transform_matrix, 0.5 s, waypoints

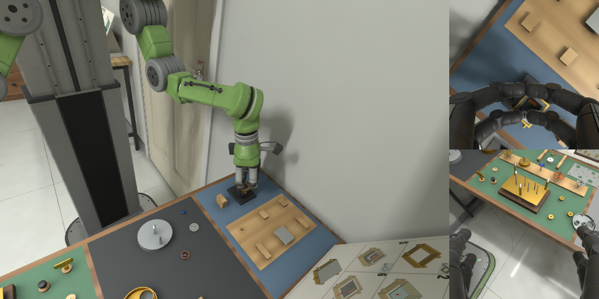R 255 -445 139, 61 28 -74, 46 -89 5, 126, tips 18 -74 147, 18 74 147, -18 74 147, -18 -74 147. L 506 259 47, 20 13 -97, 56 -83 0, 0, tips 18 7 130, 18 -6 130, -18 -9 131, -18 11 131. Base. Camera 769 -153 527, -54 58 -61, 66 74 12
right matrix: 0.639 0.463 0.615 0.255 0.372 -0.885 0.280 -0.445 0.674 0.049 -0.737 0.139; gripper: 0.126; thumb: 0.018 -0.074 0.147; index: 0.018 0.074 0.147; middle: -0.018 0.074 0.147; ring: -0.018 -0.074 0.147
left matrix: 0.802 0.564 0.197 0.506 0.548 -0.826 0.135 0.259 0.239 0.000 -0.971 0.047; gripper: 0.000; thumb: 0.018 0.007 0.130; index: 0.018 -0.006 0.130; middle: -0.018 -0.009 0.131; ring: -0.018 0.011 0.131
base: 0.000 0.000 0.000

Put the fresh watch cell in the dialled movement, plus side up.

right matrix: 0.639 0.463 0.614 0.255 0.372 -0.885 0.280 -0.445 0.674 0.049 -0.738 0.138
left matrix: 0.805 0.571 0.160 0.509 0.560 -0.821 0.109 0.261 0.193 0.001 -0.981 0.041; thumb: 0.018 0.006 0.129; index: 0.018 -0.005 0.129; middle: -0.018 -0.005 0.128; ring: -0.018 0.006 0.128
